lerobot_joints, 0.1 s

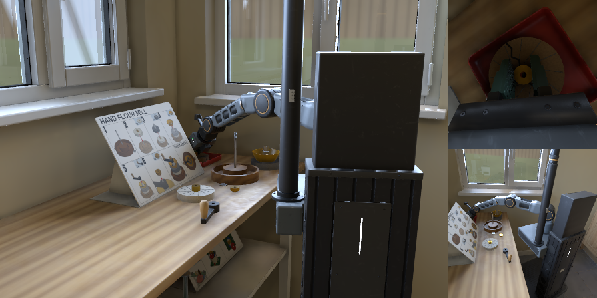R joints -45 75 41 0 16 0, 603 545 830, 52 52 -67, 71 -71 0, 26. Torso joints 463. Base. Camera -1286 193 1274, 97 12 -22, 12 -99 0
{"j1.pos": -45.1, "j2.pos": 75.2, "j3.pos": 41.0, "j4.pos": -0.1, "j5.pos": 15.9, "j6.pos": 0.3, "grip.pos": 27, "t1.pos": 463.3, "forward.pos": 0.0, "left.pos": 0.0, "turn_left.pos": 0.0}

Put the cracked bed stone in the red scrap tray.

{"j1.pos": -45.0, "j2.pos": 74.3, "j3.pos": 42.4, "j4.pos": 0.5, "j5.pos": 15.3, "j6.pos": -0.2, "grip.pos": 15, "t1.pos": 463.1, "forward.pos": 0.0, "left.pos": 0.0, "turn_left.pos": 0.0}
